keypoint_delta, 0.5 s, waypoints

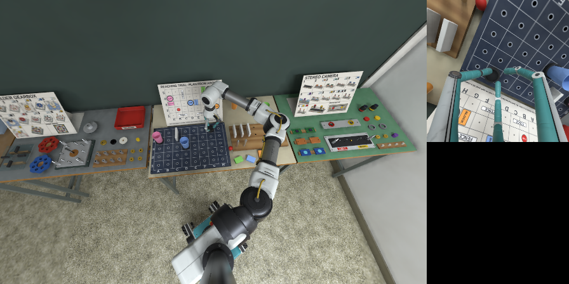R -23 922 595, -1 100 0, -99 -1 -10, 32, tips 0 -22 199, 19 12 199, -19 11 199. Base. Head -36 62. Camera 1031, 0 89 46, 100 0 0

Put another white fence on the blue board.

R713496516498500498507500499t500500500i500500500m500500500 B500500500 E501500
